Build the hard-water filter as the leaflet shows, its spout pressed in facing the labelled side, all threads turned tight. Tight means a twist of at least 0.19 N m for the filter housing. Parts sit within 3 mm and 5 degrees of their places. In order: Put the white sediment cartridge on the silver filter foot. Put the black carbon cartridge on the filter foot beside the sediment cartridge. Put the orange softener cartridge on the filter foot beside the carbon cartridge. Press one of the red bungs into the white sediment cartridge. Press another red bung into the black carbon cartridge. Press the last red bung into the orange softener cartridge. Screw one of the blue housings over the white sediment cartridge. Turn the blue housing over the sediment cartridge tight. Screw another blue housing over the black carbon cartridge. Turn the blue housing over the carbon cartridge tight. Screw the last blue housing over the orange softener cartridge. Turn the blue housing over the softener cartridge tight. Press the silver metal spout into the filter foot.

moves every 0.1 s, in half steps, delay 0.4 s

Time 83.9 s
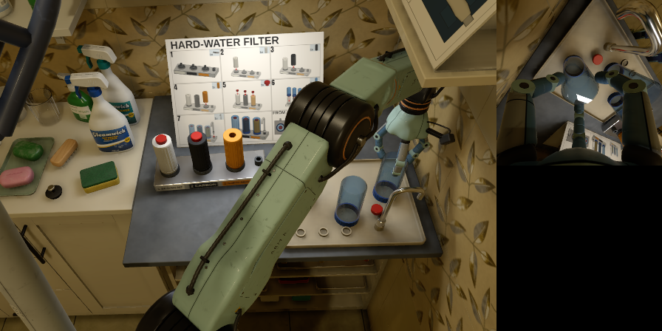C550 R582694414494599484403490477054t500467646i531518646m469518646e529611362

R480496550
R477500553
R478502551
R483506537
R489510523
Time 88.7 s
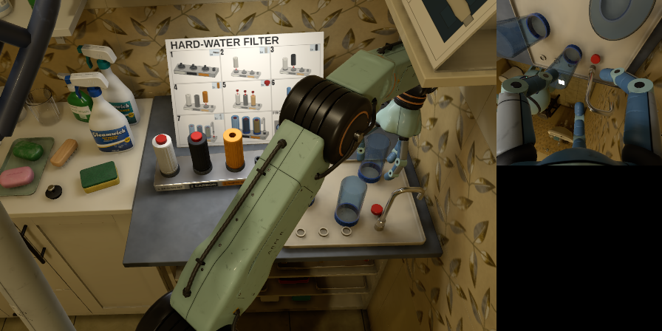C550 R570687404476593474584507446072t500456646i538522646m463522646e527606360

R507564488489532492500
R502544495496516495500
R500522500499506498500
hold
hold
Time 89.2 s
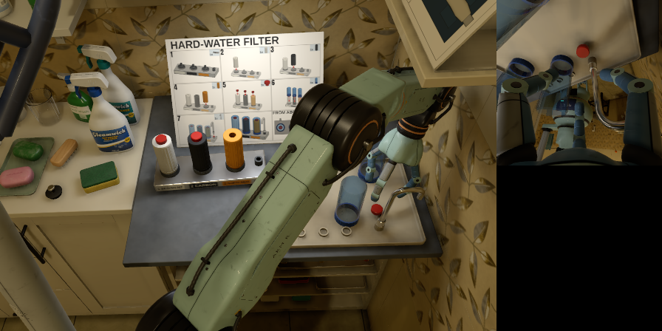C550 R572703398473592472536482408072t500456646i538522646m463522646e532612360

hold
R500510500t500506500i495498500m505497500
R498524501t500512500i490494500m510494500
R498538501i490494500m510494500
R498548501t500504500i496498500m503498500
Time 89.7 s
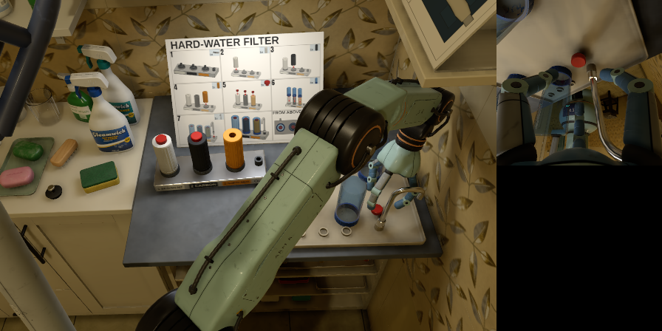C550 R572707397473592472531481407072t500456646i538522646m463522646e533613361

R498542501t500506499i492496498m508495498
R500530500t500504500i496498500m503498500
R500516500t500507498i491495497m509495497
Rt500501501i500500501m500500501
Rt500506499i493496498m508495498
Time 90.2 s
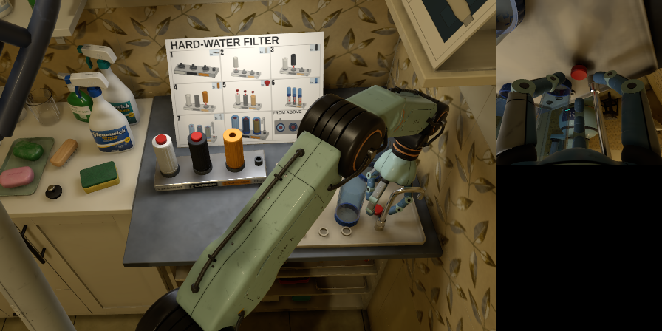C550 R572716398473592472532481407051t500467646i529517646m471517647e534617362

Rt500498501i502501501m498501501
Rt500504501i498499501m502498501
Ri499499502m501499502
Ri498499501
Rt500505500i497498500m504498500
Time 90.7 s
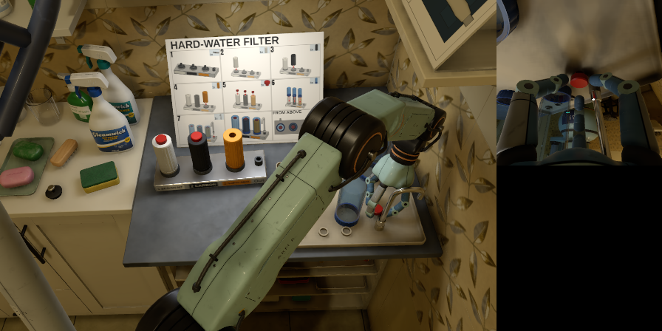C550 R572719398473592472531481407034t500474646i522513645m479512645e534619363

Rt500501500i499499500m501499500
Rt500505498i494496498m505497498
Rt500508496i490493495m509495495
Rt500510496i487492494m511494494
Rt500509496i489491494
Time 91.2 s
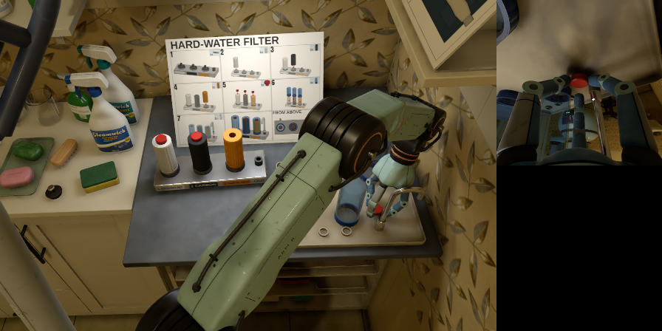C550 R572719398473592472531481407030t500477647i521512647m481511647e534619363

Rt500510496i490490495m506497498
R502498499i492488495m503499500
R502488499t500510496
R500472500i491487494m502499499
R500448500i491487494
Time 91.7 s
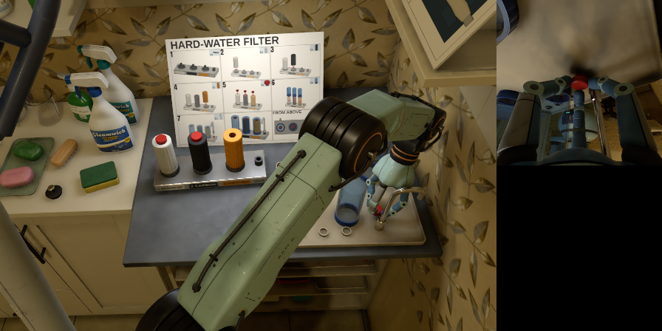C550 R572719398473592472531481407019t500479646i516514646m491505641e534619363

R500426500t500511496i491486494
R501408502
R497404504
R488404512498498501500
R473408522498496501500i491486494
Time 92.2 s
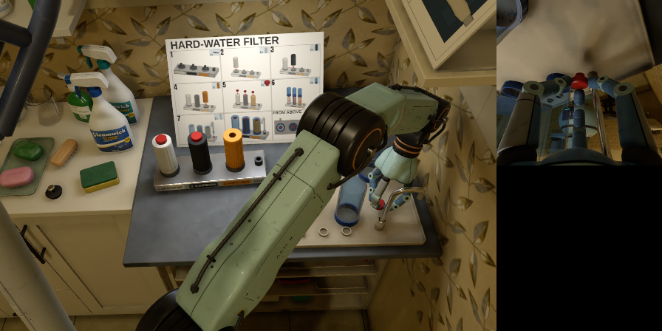C550 R572708398473592472531481407019t500479646i517513646m492505642e532613361

R450428533
R427446542500498500500
R415462544
R408472540t500511495i491485493
R407480538
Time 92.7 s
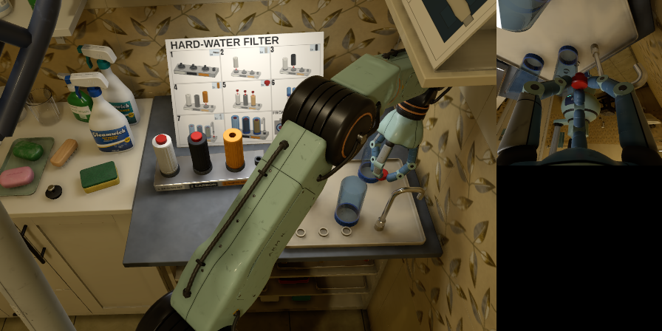C550 R568685401474592471533481408019t500479647i518512646m492505642e527605359

R405482537501498502500
R404486536
R404490536i492486494m501500500
R404492536
R404496536
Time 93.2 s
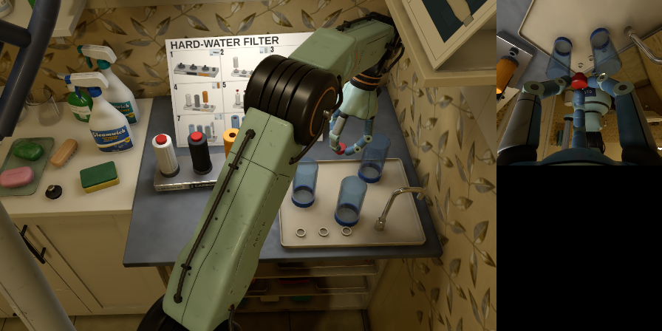C550 R543676412474592471534481408019t500479647i518511646m492505642e515597361

R406502535498498501500i490487494m502498499
R404506536
R402510536m500500499
R404514536
R414518533
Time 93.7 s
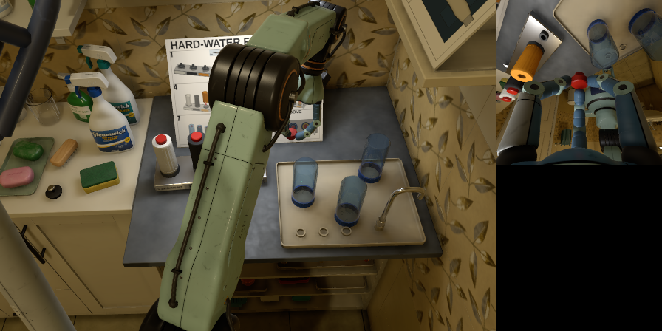C550 R517674422475592471535480408019t500479647i519511646m493505642e502593363

R423520529
R444518523503500501500m502498499
R465516515
R485508505i490486493m500500501
hold
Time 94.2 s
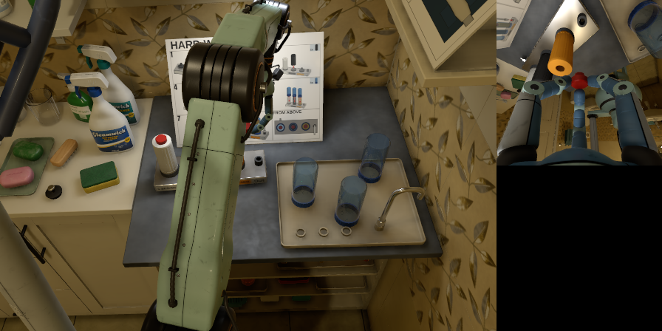C550 R489678432475592469536479409019t500479646i519511646m493505641e490595369

R500500500
Ri490487493m502499498
R500500500498500501500
R501504502493500503500i490486493m501500499
R502508504490500507500
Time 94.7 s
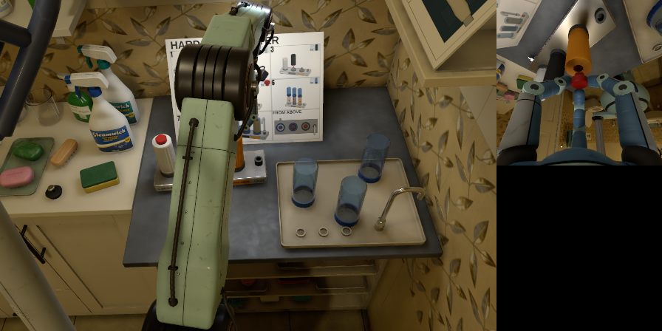C550 R484680434475592470536481409019t500479646i519511646m492505642e489596371

R500514504492500506500
R499516503495500503500
R500516500
R500512500m500500501
R500508500
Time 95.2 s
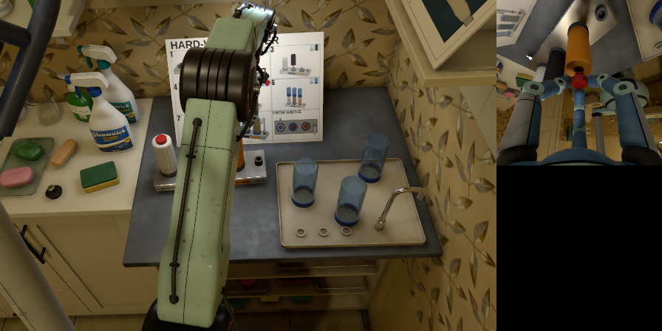C550 R484682434472590466537477410019t500479646i519511646m493505641e489600373

hold
Ri490487493m502498498
hold
Rt500508497i491491496m500500499
R499500498t500503499i497496499m500500501
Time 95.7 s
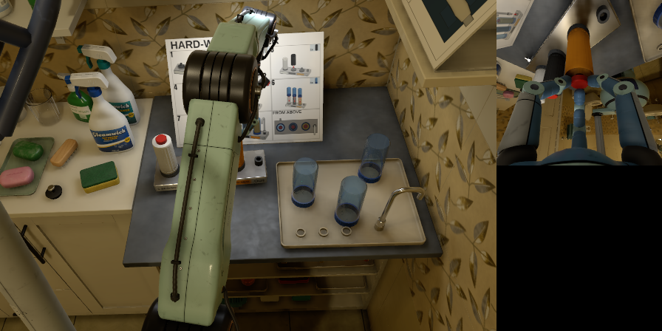C550 R484685434471589464537476410019t500479646i519511646m493505642e490602375

Rt500499500i501500500m499501501
Rt500497500i503501500m497502501
Rt500495500i504502500m495503501
Rt500489500i509505499m485509503
Rt500487500m484509504
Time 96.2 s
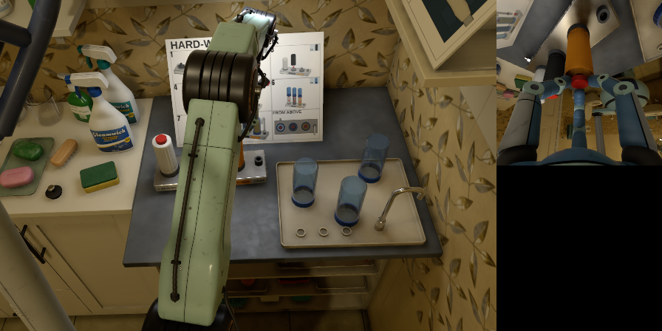C550 R484685434471589464537476410020t500479647i520512647m493504642e490602375

Rt500488500i506503500m487508503
Rt500490501i501500501m492504502
Rm496502501
Rt500500501
Rt500505500
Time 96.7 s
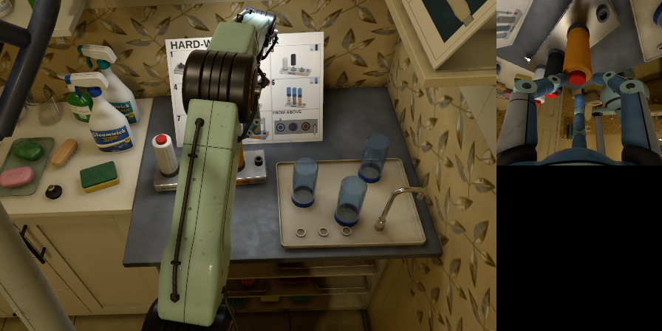C550 R484684434471589465537476410046t500468645i529517646m477514646e490602375

Rt500506500
hold
Rm499500500
hold
hold
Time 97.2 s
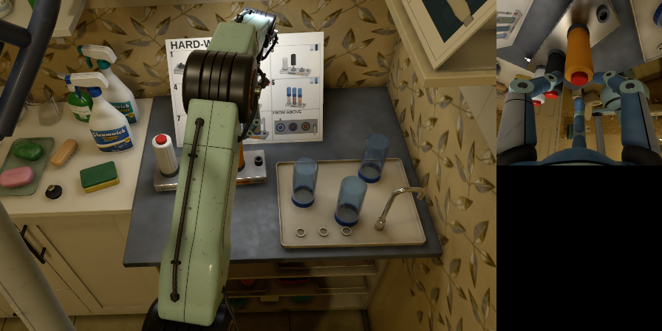C550 R484685434471589464537476410050t500465647i528516647m473516647e490602375

R500484500t500489500i510506500m489506500
R500470500501496502500t500488500
R504460498511474508500
R511458495522450514500
R524468486528434516500
R537480480530424516500
R542492477530422516500
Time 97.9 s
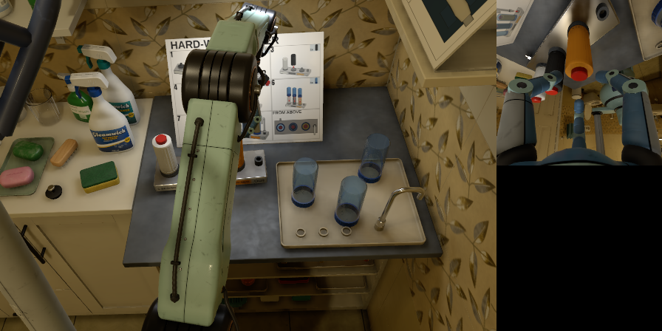C550 R484682434471589464538476411063t500460647i534520647m466519647e490601374

R544498476528422516500
R548502475527418514500
R548504475528416511500
R548504475527418509500
R548504475523418507500
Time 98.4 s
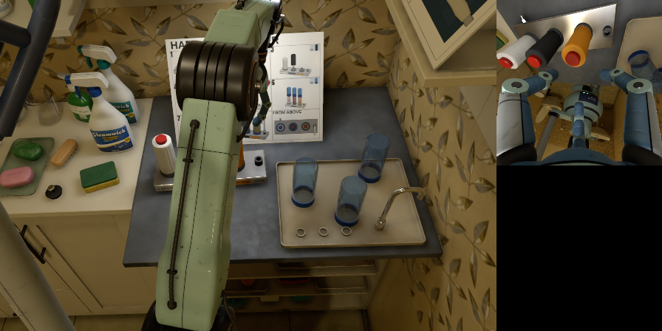C550 R492675430478593472585505448072t500456647i538522647m462521647e490592366

R548504475521416506500
R549506474520416504500
R549506474520416504500
R548506475519416502500
R548506475517416498500
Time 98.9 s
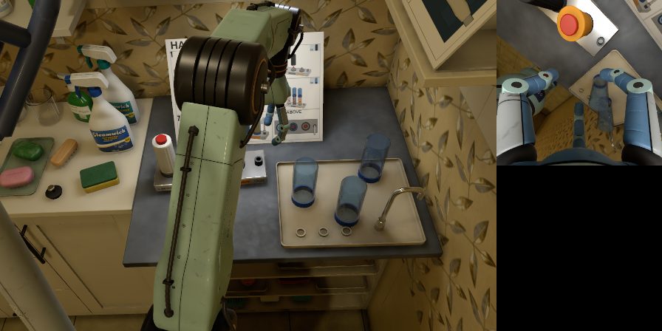C550 R505676424486597482595519526072t500456647i538522647m462521647e493584357

R546506475514416497500
R546508475513418496500
R541508478511426495500
R530506483508444494500
R520508490505462496500
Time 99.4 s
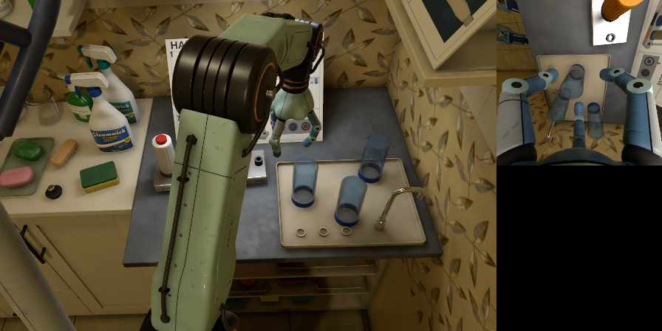C550 R519678417493599492546510588072t500456647i538522647m462521647e494579348

R509504496501482497500
hold
R500500500
hold
R500502500
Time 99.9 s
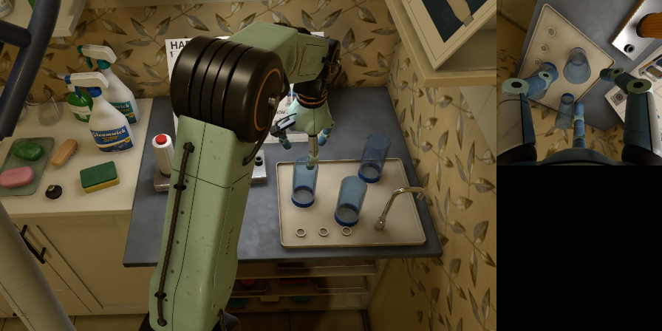C550 R529680412499600500487500599072t500456647i538522647m462522647e495577343

R499512498
R497528495
R497544495
R498554496
R499548498
R497536499
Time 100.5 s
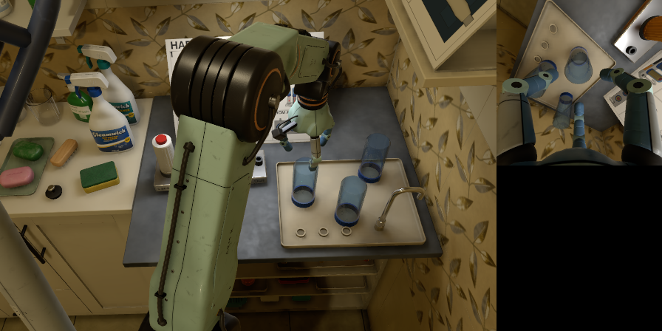C550 R529681412500600500485500599072t500456647i538522647m462522647e496577344

R498518501
hold
hold
Rt500505500i495497500m505498500
R502500499
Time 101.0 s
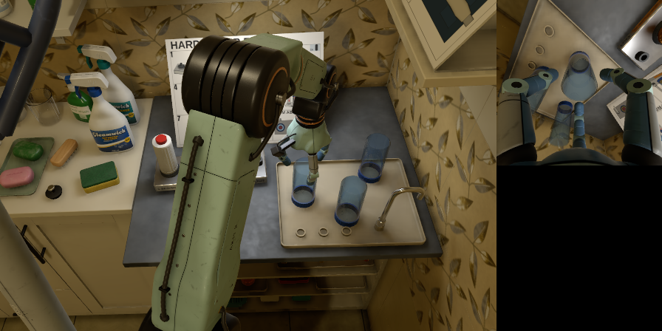C550 R528693411500600500485500599072t500456647i538522647m462522647e498580348

Rt500505500
Rt500505500i495497500m504497500
Rt500505500i495497500m504497500
Rt500505500i495497500m504497500
Rt500501500i498499499m501500500
Rt500508498i488493496m511494497
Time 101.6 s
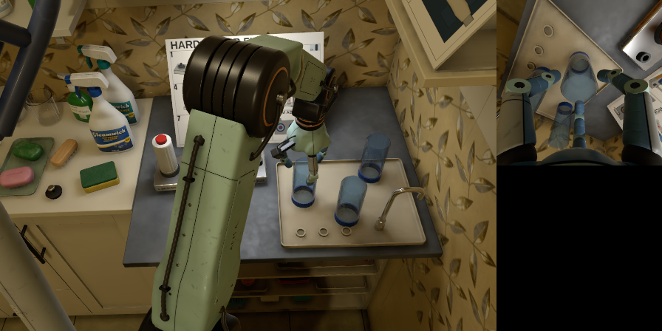C550 R529694411500600500485500599062t500461647i533519647m466520647e498580348

Rt500517495i478487491m522488492
Rt500523491i471484486m529483486
R498498501500498500500m528484487
R494486501500494500500i473485487
R486472503500484500500t500521492
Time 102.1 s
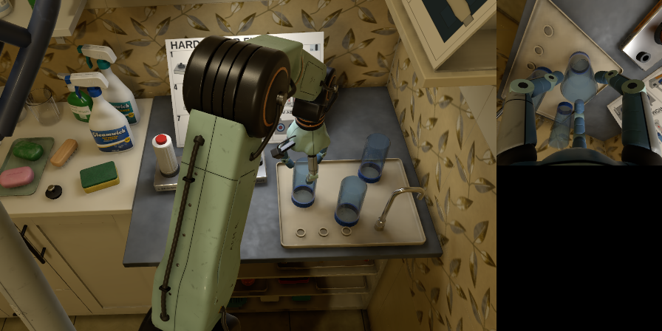C550 R529694411500600500485500599055t500465647i530517647m468518647e498580348

R464456504500462500500
R443442506500440500500
R428436508500424500500
R422440509498418501500
R420442510498416501500
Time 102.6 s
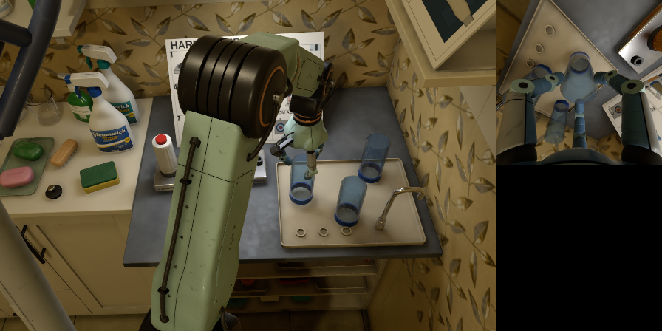C550 R525688411500600500470500595053t500466646i529517646m470518646e495578345

R418444509498414501500
R418444509501416502500
R416444510501414502500
R414448511498416501500
R411448514498416501500
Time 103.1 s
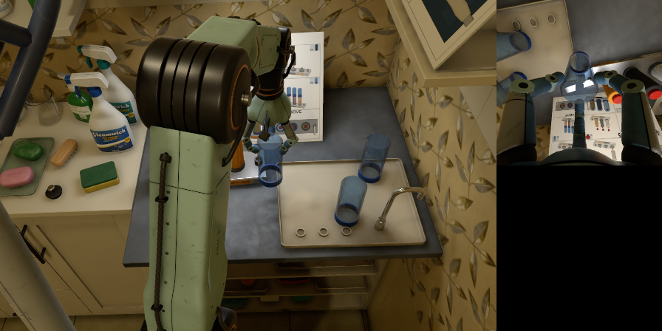C550 R506673413501600500416501554053t500466646i529517646m470518646e487573339

R410450521498416501500m527483487
R411452528499416503500
R410456530499418503500
R409462533501418502500
R407474536501414502500
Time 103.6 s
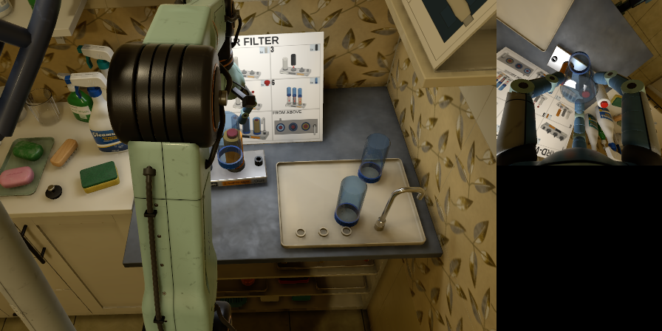C550 R482658416501600500403501476053t500466646i529517646m470518646e481570334

R409488537500416500500
R414504537500420500500
R424520532499430503500
R446524522499448503500
R469522513501468502500
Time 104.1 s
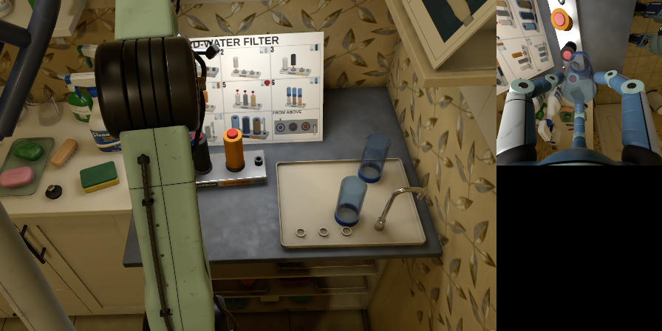C550 R456648425500600500451500413053t500466646i529517646m469518646e475573340

R487512506503484501500
R498504501
hold
hold
R502510499
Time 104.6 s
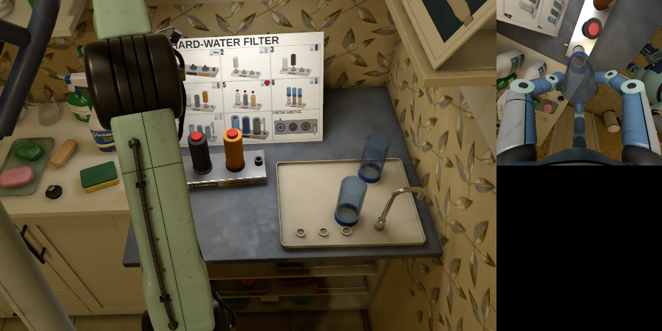C550 R441653432500600500499500400053t500466646i529517646m469518646e468578350

R501522497i472485487m527482487
R499530498
R500534500
R500544500
R500554500
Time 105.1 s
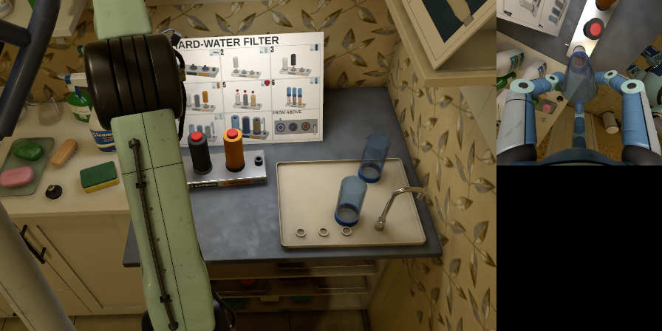C550 R441655432500600500500500400053t500466646i529517646m469518646e468578350

R500560500
R500564500
R500564500
R500560500
R498546501
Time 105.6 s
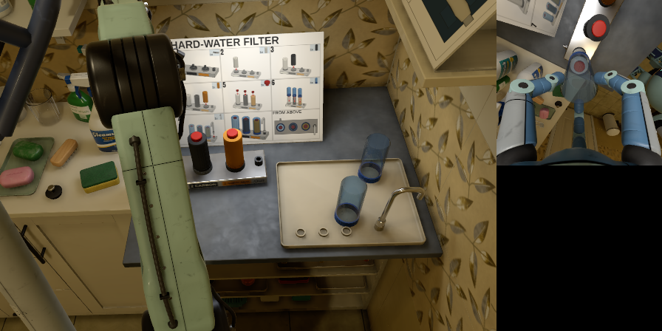C550 R441669432500600500499500400053t500466646i529517646m469517646e467580353

R500534500
R500522500
R500516500
hold
hold
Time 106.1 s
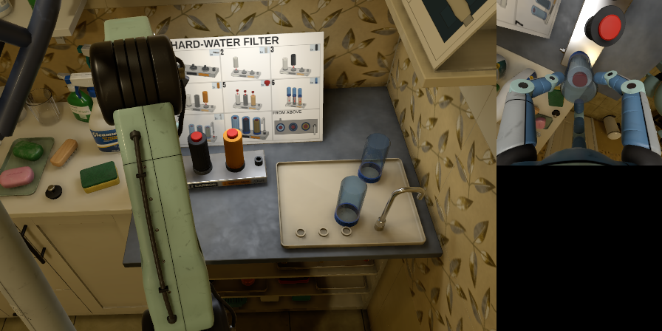C550 R441683432500600500499500400053t500466646i529517646m469517646e466583357

hold
R497502499500548500500
R497502499500598500500
R498502501500616500500
R498502501500618500500
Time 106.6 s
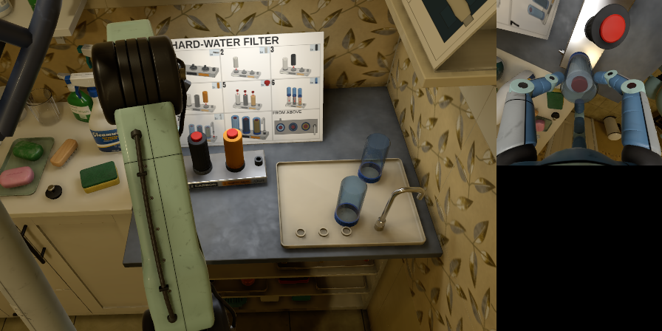C550 R441685432500600500499500400053t500466646i529517646m470518646e466584358

R498502501500616500500
R496502502501614502500
R498502501501616502500
R498502501500616500500
R498502501500616500500
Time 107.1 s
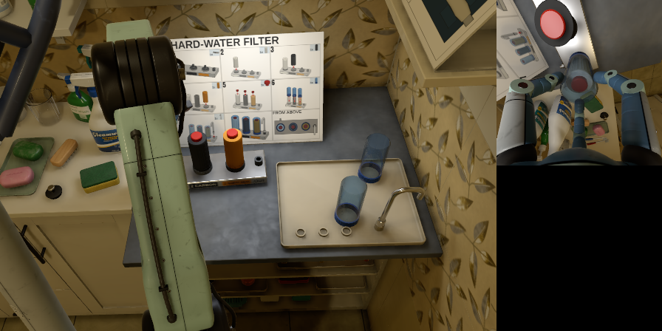C550 R441685432500600500421500439053t500466646i529516646m470518646e466584358

R498502501500616500500i472487487m526482487
R499502503501616502500
R499502503501614502500
R500502500500616500500
R500502500500618500500
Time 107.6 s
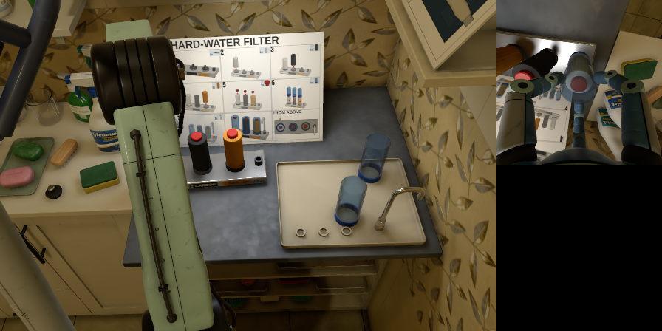C550 R441685432500600500410500544053t500465646i529516646m470517646e466584358

R500502500501616502500
R500502500501616502500
R500502500500616500500i474486488
R500502500500614500500
R500502500501614502500
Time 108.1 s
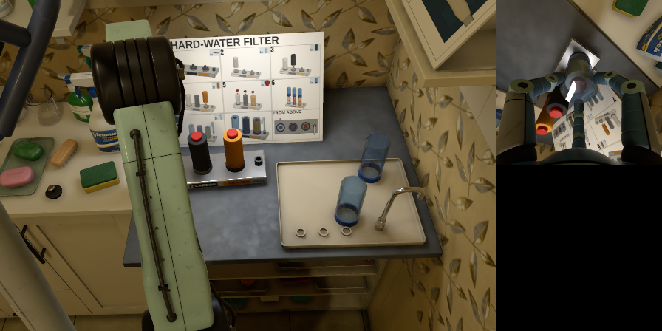C550 R441686432500600500498500600053t500465646i529517646m469517646e465584358

R500502500503616501500
R499502498500614500500
R499502498500614500500
R499502498500616500500
R499502498500614500500
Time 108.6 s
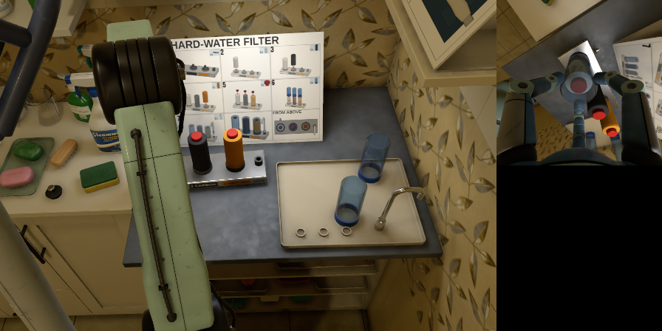C550 R441686432500600500589500546053t500466646i529517646m469517646e466584359

R499502498500614500500
R497502499502608499500
R497502499502568499500
hold
hold
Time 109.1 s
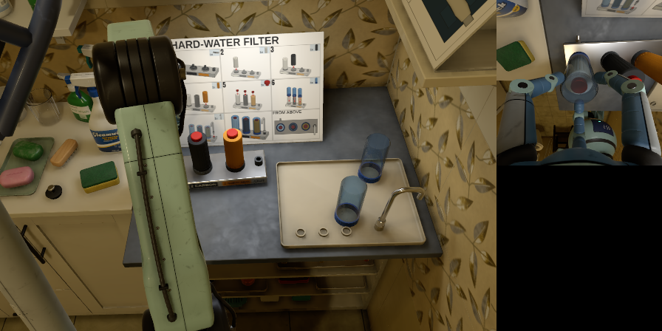C550 R441686432500600500575500434053t500466646i529517646m469517646e466584359

R497502499500500500500
hold
R500500500
hold
hold
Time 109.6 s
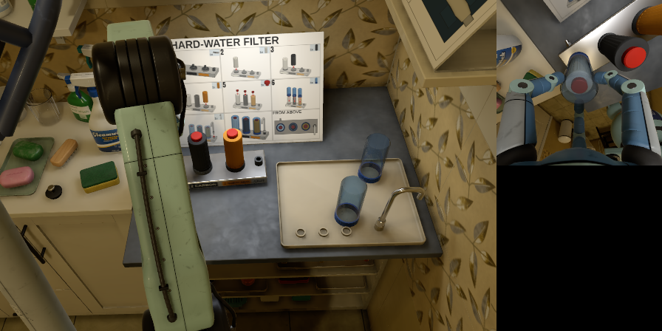C550 R441686432500600500552500415053t500466646i529517646m470517646e466584358

hold
R500500500
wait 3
Rt500521493i475486489m525483488
R497502499t500510497i487493496m513492496
Rt500499500i500500501m500500501
R497502499500498500500t500498500i502501500m498501500
R497502499500490500500t500496500i503502500m496502500
R497502499500454500500t500495500i505503499m496503500
R500500500500414500500t500495500i505503499
R503498501500396500500t500498500i505502499
